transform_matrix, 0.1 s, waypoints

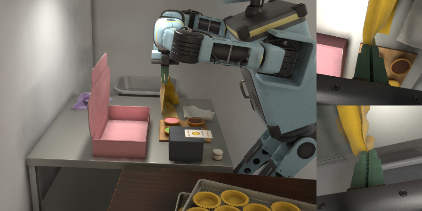R 439 -170 158, 1 0 -100, 100 -1 1, 1. L 441 21 162, 0 0 -100, -100 2 0, 2. Base. Camera 460 1450 580, 0 -94 -35, -100 -1 3
right matrix: 0.014 1.000 0.009 0.439 1.000 -0.014 -0.002 -0.170 -0.002 0.009 -1.000 0.158; gripper: 0.001
left matrix: -0.019 -1.000 0.000 0.441 -1.000 0.019 0.003 0.021 -0.003 0.000 -1.000 0.162; gripper: 0.002
base: 0.000 0.000 0.000

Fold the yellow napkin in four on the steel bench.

right matrix: 0.026 1.000 0.005 0.478 1.000 -0.026 -0.002 -0.172 -0.002 0.005 -1.000 0.123; gripper: 0.000
left matrix: -0.029 -1.000 0.001 0.479 -1.000 0.029 -0.002 0.022 0.002 -0.001 -1.000 0.125; gripper: 0.000
